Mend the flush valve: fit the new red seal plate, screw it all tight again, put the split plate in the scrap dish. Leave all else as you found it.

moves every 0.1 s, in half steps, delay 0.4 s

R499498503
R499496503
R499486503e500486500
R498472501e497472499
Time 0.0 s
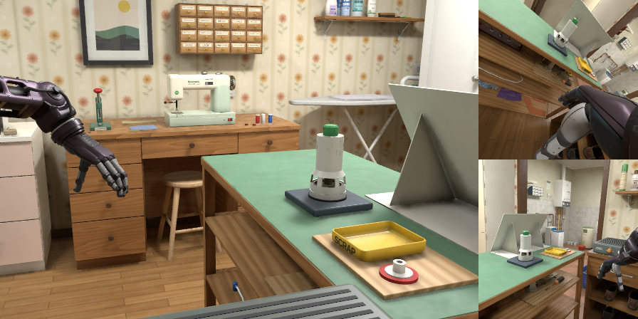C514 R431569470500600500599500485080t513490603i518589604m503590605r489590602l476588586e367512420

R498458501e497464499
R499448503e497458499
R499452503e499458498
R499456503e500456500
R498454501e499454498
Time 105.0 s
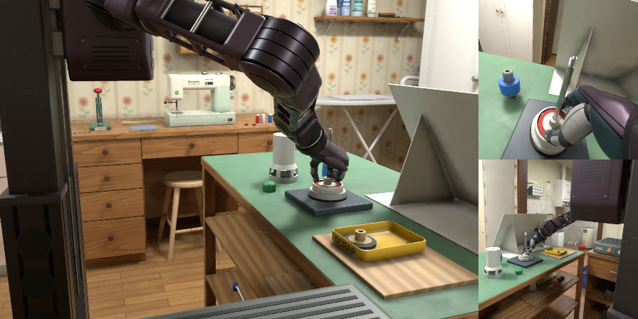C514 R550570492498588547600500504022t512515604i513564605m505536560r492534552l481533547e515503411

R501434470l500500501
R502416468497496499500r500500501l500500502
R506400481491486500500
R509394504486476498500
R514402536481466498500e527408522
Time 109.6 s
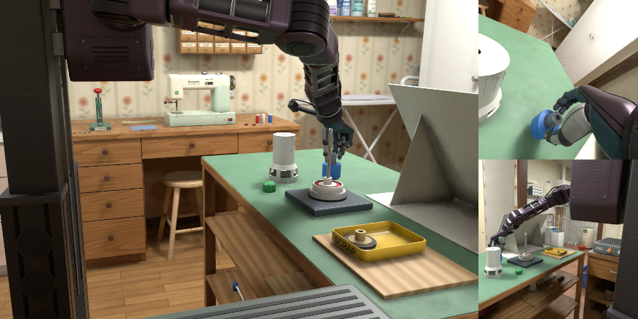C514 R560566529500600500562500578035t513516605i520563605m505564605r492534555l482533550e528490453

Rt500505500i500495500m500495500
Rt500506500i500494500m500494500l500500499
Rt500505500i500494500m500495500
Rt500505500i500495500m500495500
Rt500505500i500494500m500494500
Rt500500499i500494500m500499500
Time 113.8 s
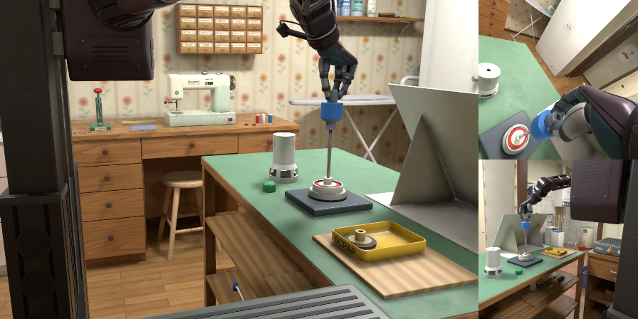C514 R551524493500600500578500563014t513526604i520553605m504552605r492535547l482535543e520462414

hold
R496518502
R496538502
R498556501
R500558500t501514495m501494498
R498566501e508538507
R496570502e507538505
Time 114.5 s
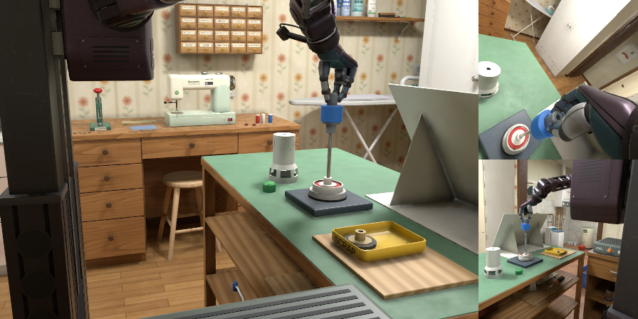C514 R551525493500600500578500563014t514526604i520553605m504552605r492536547l482535543e520463414

R496564502
R498550501
R498536501
R496526502
R496516502
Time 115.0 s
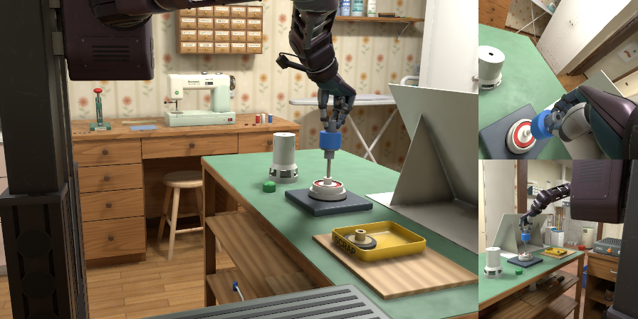C514 R551541493500600500578501563014t513526604i520553605m505552605r492536547l482535543e522472416

hold
hold
Rt501511497i499493498m500496498
Rt500504499i500498499m500498499
Rt500499500i500501500m500501500
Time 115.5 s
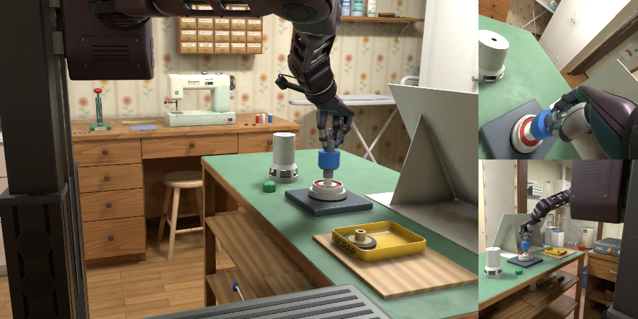C514 R551550493500600500578500563014t513526604i520553605m505552605r492536547l482535543e523479417

Rt500497500i500503500m500503500
Rt500495500i499505500m500505500
Rt500483500i500517500m500518500r500500503l500500501
Rt500473500i500527500m500528500r500499503l500498505
Rt500478500i500522500m500523500r500498506
Rr500500504l500499502
Rr500500503l500500501
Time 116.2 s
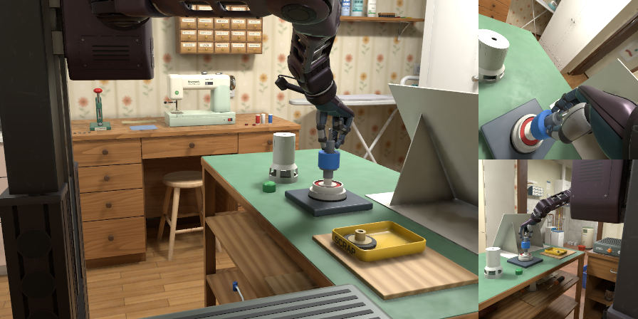C514 R551550493500600500578500563022t513522604i520557605m505557605r492536547l482535543e523479417

Rr500500502l501500501
R499498503r500499502l501499502
R499494503l500500501
R498476501r500500501l500500501
R498454501
R498432501m500499500l500500501e494454487
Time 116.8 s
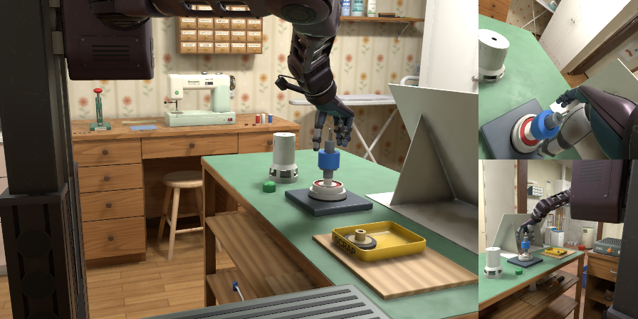C514 R551550493500600500578500563072t513497605i520582606m505582605r492534554l482533548e523479417

R496424504500498500500e493448490
R489434519500486500500e496450500
R481450539500474500500
R473472563500458500500
R465492582500444500500
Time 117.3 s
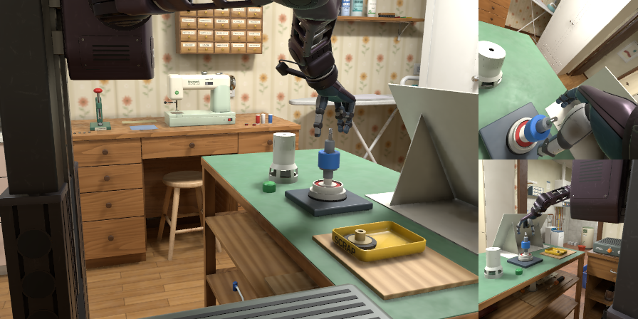C514 R551540493500600500578500563072t513497605i520582606m505582605r492534555l482533550e522474416

R459510597500432500500
R456520603500428500500e524498588
R455528606502424499500e523508598
R455532606502426499500e519532596
R456536603502428499500
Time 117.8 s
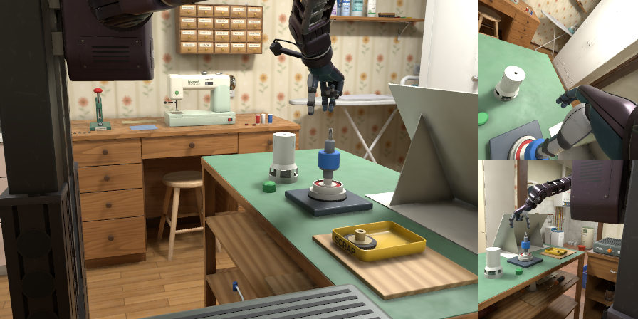C514 R545532506500600500554500584072t513497605i520582606m505581605r492534555l482533550e524466422

R459536597502432499500
R463532582502440499500
R468526565502452499500
R480514539502472499500
R490506516
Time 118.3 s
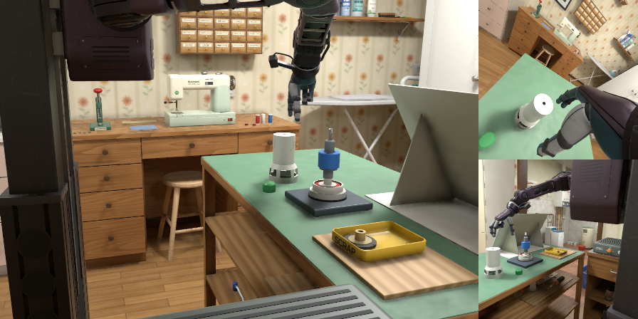C514 R535540531500600500494500600072t513497605i520582606m505581605r492534555l482533550e529471445

R498500501500498500500
hold
hold
hold
R500518500499500498500
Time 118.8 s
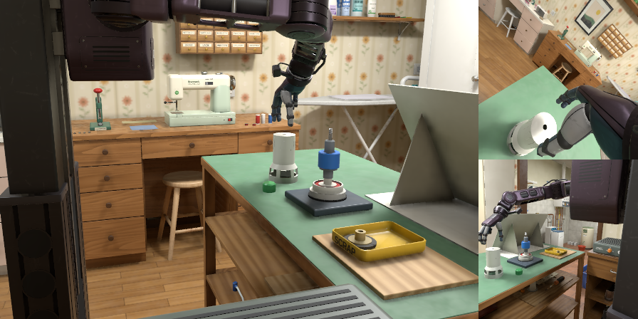C514 R530544542500600501467499594072t513497605i520582606m505581605r492534555l482533550e528484458

R501536497
R501546497e497522508
R500544500e496522504
R498542501
R498536501
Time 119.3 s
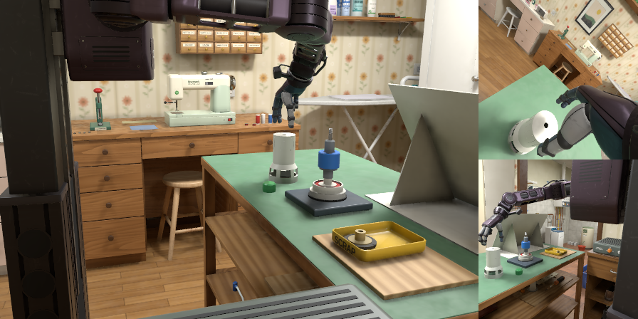C514 R530547542500600500467500594072t513497605i520582606m505581605r492534555l482533550e528485458

R498520501
hold
R498500501
hold
hold
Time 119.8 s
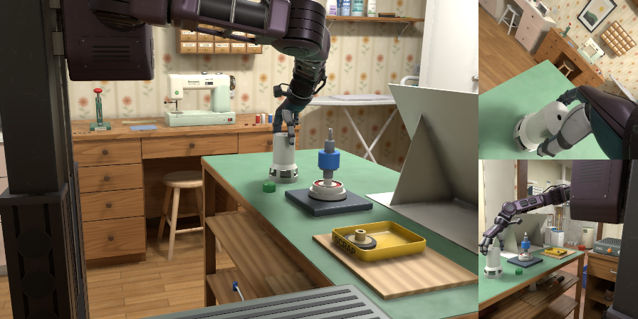C514 R531557541500600500467500594072t513497605i520582606m505581605r492534555l482533550e527491459

R496500502t500505500i500496500m500495500
R495500503
Ri500496500m500495500
R496498502t500504500i500496500m500495500
Rt500504500i500496500m500495500
Rt500504500i500496500m500495500
Rt500504500i500496500m500495500
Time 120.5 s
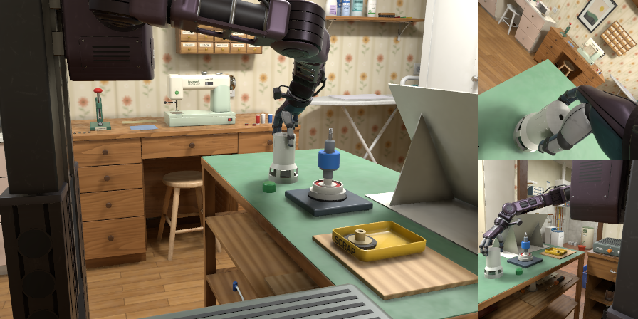C514 R530557542500600500467500594064t513501605i520578606m505577605r492534555l482533550e527492460

Rt499499500i500496500m500500499
Ri500496500
Ri500496500m500501500
Rt500504500i500499500m500498500
R498496501t501514500i499496500m500494500r500500499l501500499
R498478501t502523498i499492499m500489498r500500497l501500498
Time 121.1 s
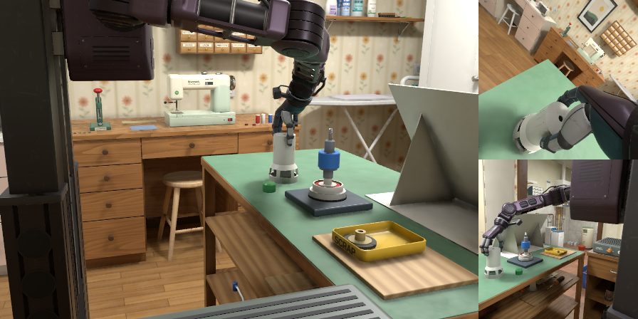C514 R530557542500600500467500594055t513505605i520572606m505572605r492534555l482533550e527492460

R499456498t502524497i499489499m500489498
R502436490500498500500t501523497i499488499m500487498l501500498
R508422476500494500500i499487499r500500498l501500498e510452475
R516410456500488500500r500500498
R522402437500482500500t501523497r500500498l500500498
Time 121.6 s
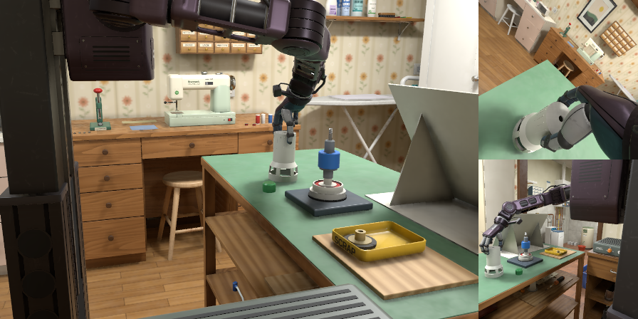C514 R531555542500600500467500594052t513507605i520570605m505571605r492534553l482533549e527491459

R528400423498478501500
R531402415498478501500i499488499r500500498l500500498
R532408412498476501500e496458444
R533412410498476501500
R535418406498474501500r499501498l500501499e491462451
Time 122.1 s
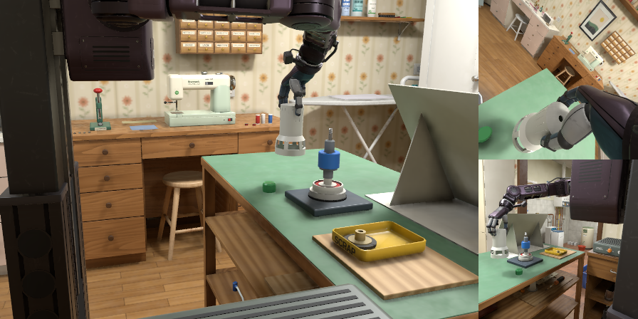C514 R535534532500600500459500591051t513507605i520570606m505571605r492534551l483533546e529480451

R537426405500474500500e486448455
R534444411500474500500e485442465
R529462420498478501500e488454477
R521494440498482501500e493476486
R515520459498488501500e498496492
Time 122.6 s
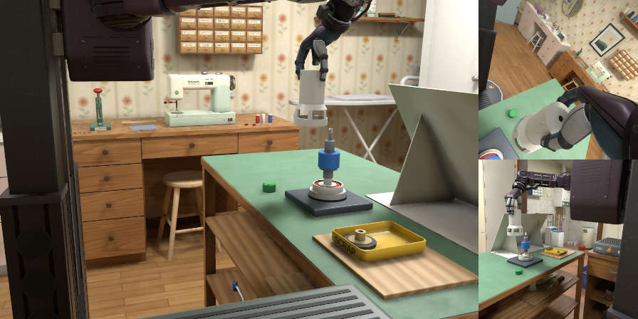C514 R543513509500600500441500581051t513507605i521570606m505571605r492534548l482533544e528471436

R508522480r500501499l500501499e498498496
Re498492501
hold
hold
hold
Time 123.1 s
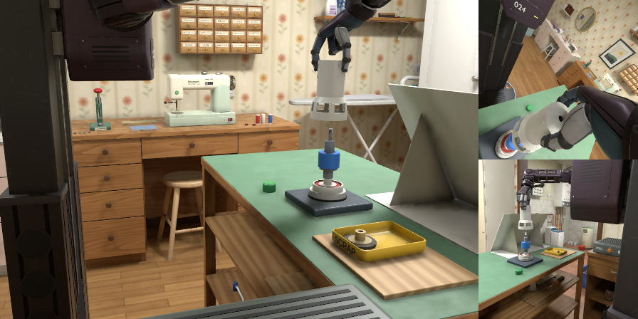C514 R550509494500600500429500571051t513507605i521570606m505571605r491535548l482534544e525462430

R498500501
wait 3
R498520501
R499544503499498498500
R501566502
R499574503500498500500e506536504
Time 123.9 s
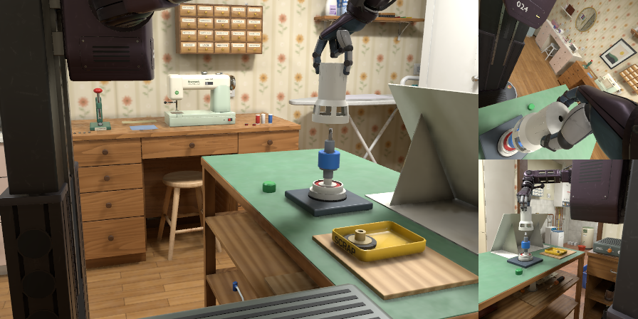C514 R550510493500600500429500571051t513507605i521570606m505571605r491535547l482535543e525461430

R498578501500498500500e507540505
R496578500e504536504
R496576500500498500500
R496572500500496500500
R496560502
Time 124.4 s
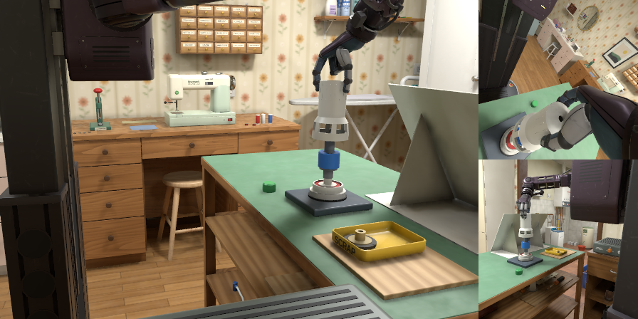C514 R551521493500600500429500570051t513507605i521570606m505571605r491535547l482535543e526467431

R496546502
R496534502
R498528501
R498524501
R498520501
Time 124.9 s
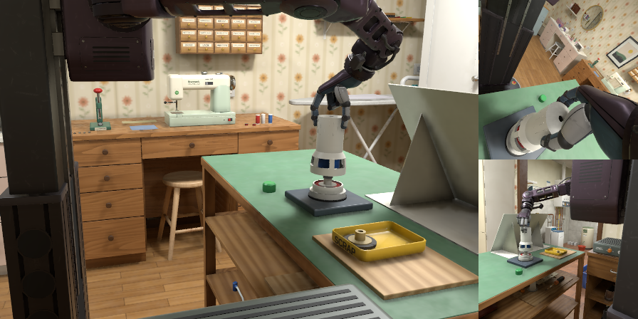C514 R550540493500600500427500568051t513507605i521570606m505571605r491535547l482535543e527477433

R498512501
hold
hold
hold
hold
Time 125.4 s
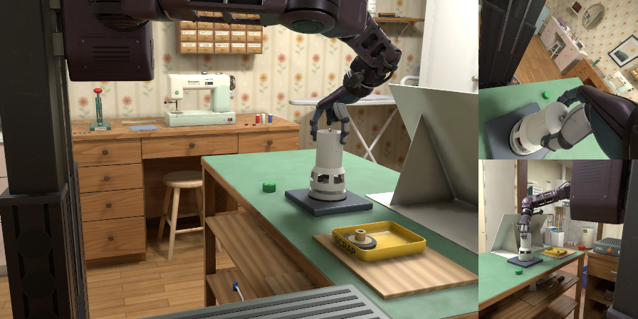C514 R550547493500600500427500568051t513507605i521570606m505571605r491535547l482535543e528482434

Rt502523497i497488499r500501500e496520493
Re495532491
Re492538488
R499500503499514498500
R499500503499532498500
R498500501499564498500
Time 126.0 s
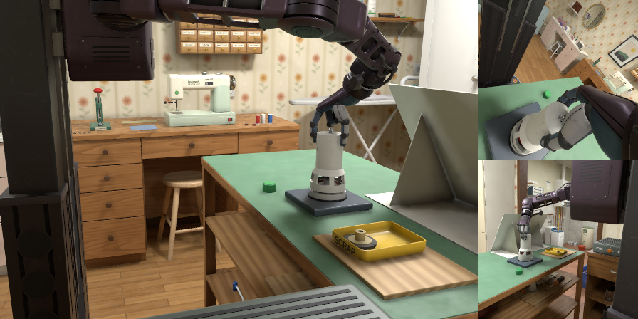C514 R550548493500600500427500568051t513507605i520570606m505571605r492536547l482535543e527484433

R500502500502594499500
R500502500502606499500
R500500500502604499500
R500502500500596500500t500523497
R497502499500586500500
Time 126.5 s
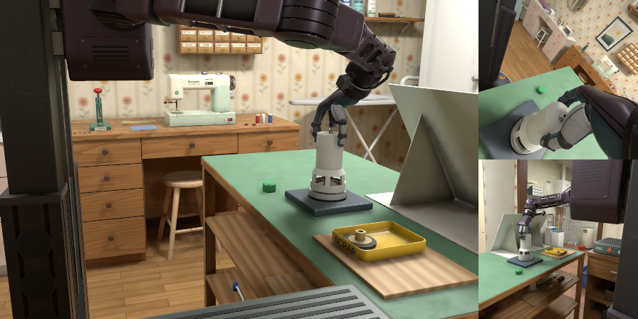C514 R550548493501600499450501586051t514507605i519570606m505571605r492536547l482535543e525488427

R497502499500580500500
R497502499500578500500
R497502499500588500500
R497502499500600500500
R499502498499610498500
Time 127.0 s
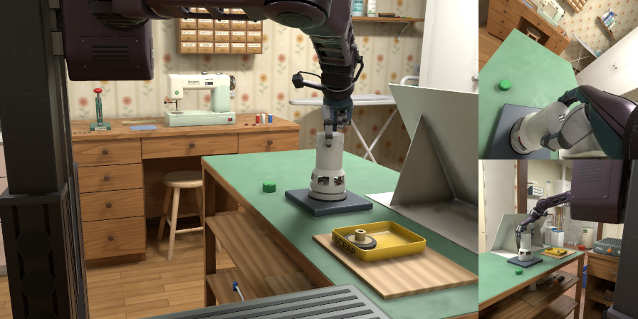C514 R550548493500600499529501596051t513507605i520570606m505571605r492536547l482535543e521481414

R497502499499618498500e523526558
R496502500500622500500e535482588
R494504501498622501500e543420626
R495504498496624500500e534376660
R496502497495624498500e511376669
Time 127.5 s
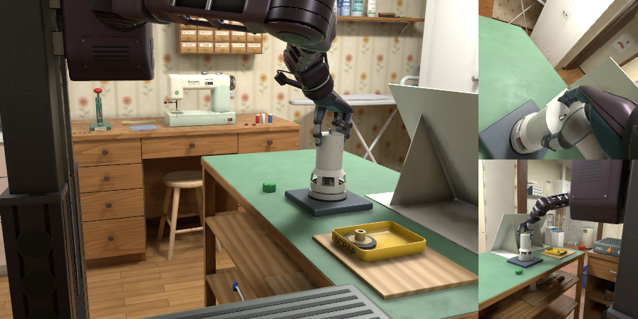C514 R551548493500600500589500546051t512507605i520571606m505571605r492536547l482535543e521486415

R496502496496624500500e492414654
R496500496498622501500e483452627
R495500498498592501500e485478586
R494500501497546499500
hold
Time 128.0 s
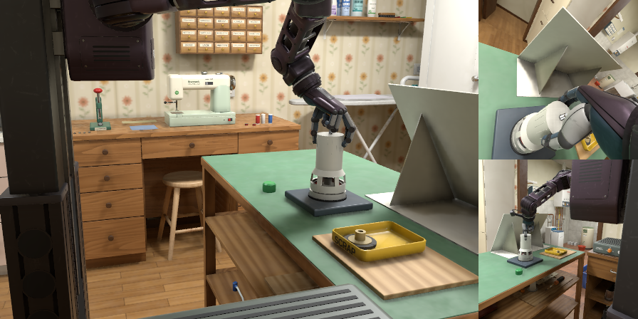C514 R551548493501600501585500448051t512508605i520571606m505572605r492536547l482535543e528469446

hold
Rt500520497i499488498m500488498e498498505
R496502500499498503500t500509500i499494500m500495500e496492509
R496500500499496503500t500499500i500501500m500501500
R494500501498492501500t500498500i500503500m500503500
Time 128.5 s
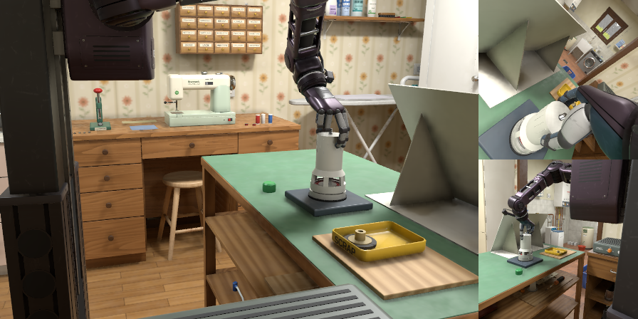C514 R551548493501600500548500412051t514507605i520571606m505571605r492536547l482535543e526462463

R494500501500482500500t499496500i500505500m500505500
R496498500500468500500t499494500i499506500m500506500r500500501l500499502
R500496500500434500500t499495500i499506500r500500503l500499504
R500498500498402501500i500502500r500499503e509494433
R497498499498384501500r500498505e512508404
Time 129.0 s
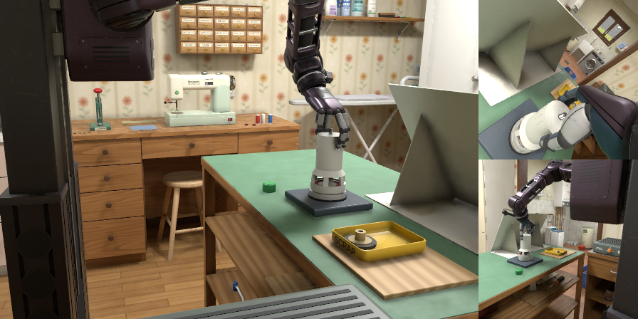C514 R551548493500600500552500414056t514505605i520574606m505574605r492536547l482535543e525461464

R496500500500380500500r500499503l501499503e509518385
R496500500502378499500r500500503e502536367
R496500502502376499500r500500502l501499502e491552354
R498498501502378499500l500500502e480558358
R500498500500380500500r500500501e475550387
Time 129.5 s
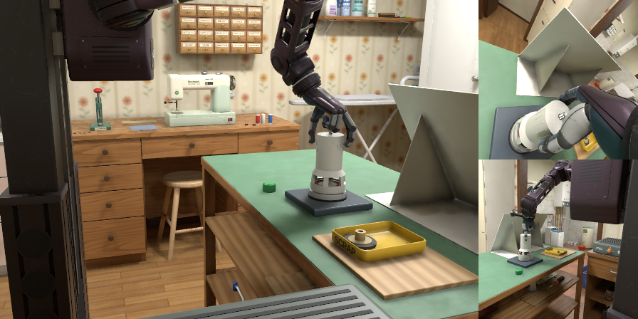C514 R551548493500600499595500467066t513500605i520579606m505579605r492535552l482534547e526459453

R500498500502390499500r500500501
R498500501503402501500
R496498502503416501500r500499501e501424542
R502496504502440499500e503432555
R510494502503462496500
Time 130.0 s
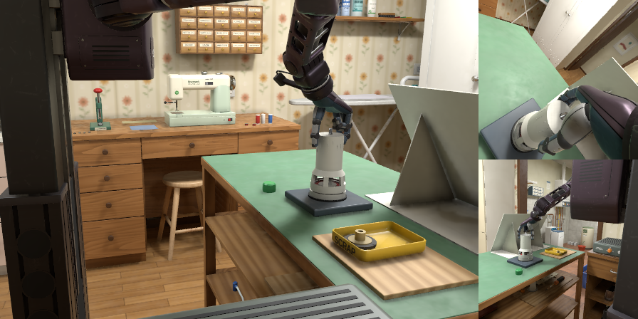C514 R550548493500600498577501564066t513500605i520578606m505579605r492535554l482533550e524469423

R507496501501470497500e499538471
R499498498500470500500
R496498500500470500500
R496500502500470500500
R497500504500470500500
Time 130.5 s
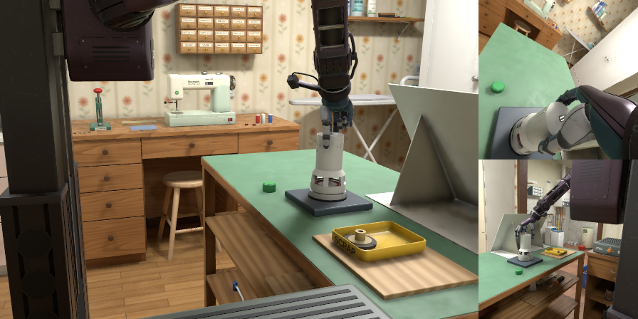C514 R551548493501600500532500595066t513500605i520578606m505579605r492534555l482533550e524459426

R498500501500462500500
R498500501499434498500
R498500501499404498500e515558539
R497500504500384500500
R497498504501388502500e524522587
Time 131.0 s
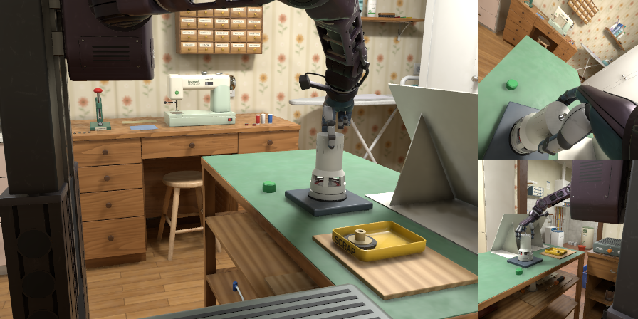C514 R551548493500600500506500600066t513500605i520578606m505579605r492534555l482533550e523473419

R497498504500424500500
R496498502499466498500
R496500500497492499500
R497498499
hold
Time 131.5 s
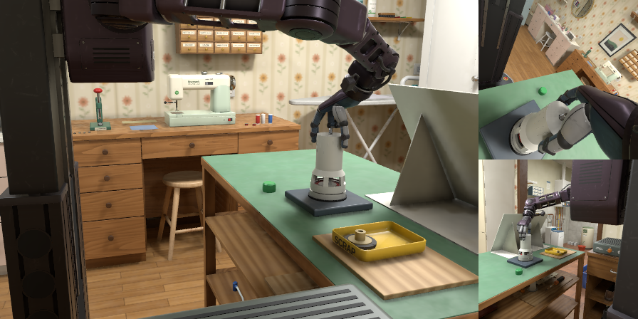C514 R551548493500600501432499574066t513500605i520578606m505579605r492534555l482533550e526484429

Rt500503500i500496500m500495500
hold
Rt500503500m500495500
Rt499503500i500496500m500495500
Rt499503500m500495500
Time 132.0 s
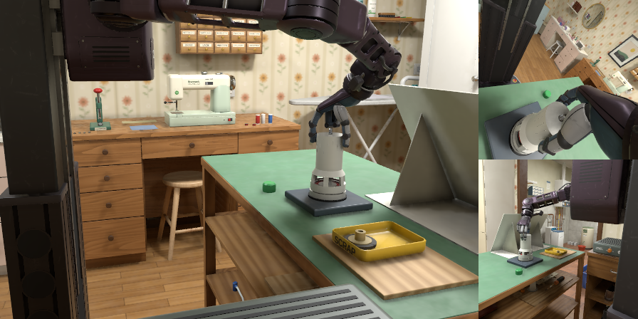C514 R550548493500600500427500568066t513500605i520578606m505579605r492534555l482533550e527484433

Rt500503500i500496500m500495500
Rt500503500i500496500m500500499
Rt500498500i500496500m500501500
Rt500506500i500498500m500496500
Rt501521498i499491499m500489498r500500498l500500498
Rt502534494i498484498m500482496l501500498
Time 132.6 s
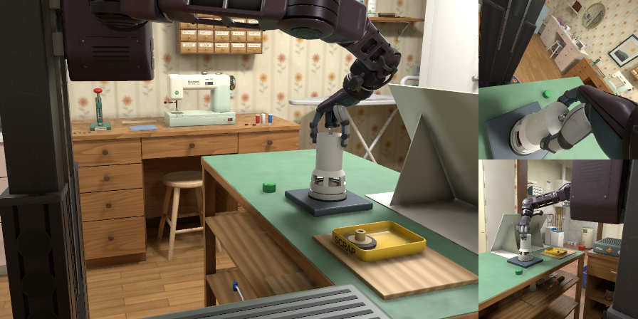C514 R550548493500600500427500568054t513505605i520571606m505572605r492534555l482533550e527484433

Rt503536492i498482497m500482495r500500497
R498500501500508500500t503537491i498480497m499480495l501501498
R498502501500524500500t503536491r500500498
R498502501500552500500r500500498l500500498
R498502501499582498500r500500498l500500498e483474435
R498502501499604498500
R498504501499610498500r500500498l500500498
R498502501502596499500e489428479
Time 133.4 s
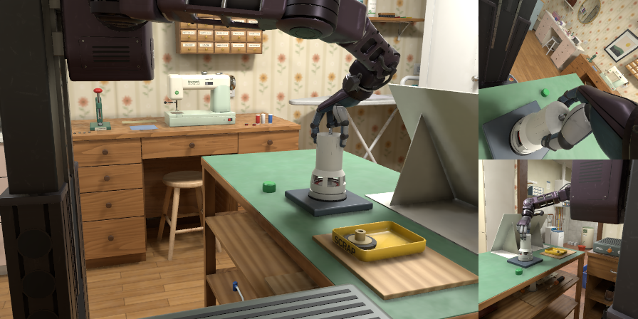C514 R551548493500600500434500576050t512507605i520570605m504570605r492534552l483534547e527484432

R498502501503566501500
R498502501501542502500r500501498l500501499
R498502501500530500500
R500502500499528498500e504438543
R497502499498528501500e504448543
